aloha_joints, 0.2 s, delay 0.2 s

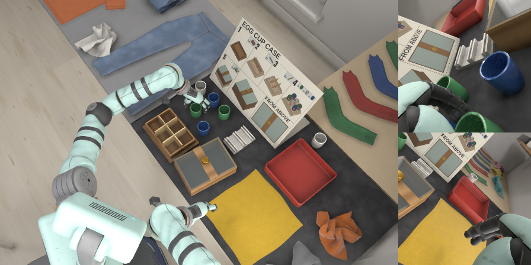R joints 150 44 -96 129 -118 89 -90, 405 9 198, 0 0 -100, 100 0 0, 81, tips 13 -10 103, 18 89 104, 3 90 105. L joints 47 67 -8 80 112 -88 -7, 607 413 56, 0 0 -100, -77 63 0, 63, tips 12 -1 105, 18 -77 106, 3 -77 106. Torso joints 119. Base. Camera 312 -190 1228, 20 39 -90, 89 -46 0
[0.815, 1.173, -0.138, 1.391, 1.953, -1.540, -0.114, 0.78, 0.012, -0.001, 0.105, 0.018, -0.077, 0.106, 0.003, -0.077, 0.106, 2.611, 0.776, -1.672, 2.255, -2.064, 1.561, -1.572, 1.00, 0.013, -0.010, 0.103, 0.018, 0.089, 0.104, 0.003, 0.090, 0.105, 0.119, 0.000, 0.000, 0.000]

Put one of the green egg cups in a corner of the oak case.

[0.816, 1.173, -0.139, 1.392, 1.952, -1.539, -0.112, 0.69, 0.012, -0.005, 0.105, 0.018, -0.075, 0.106, 0.003, -0.072, 0.106, 2.611, 0.776, -1.672, 2.255, -2.064, 1.561, -1.572, 1.00, 0.013, -0.010, 0.103, 0.018, 0.089, 0.104, 0.003, 0.090, 0.105, 0.119, 0.000, 0.000, 0.000]
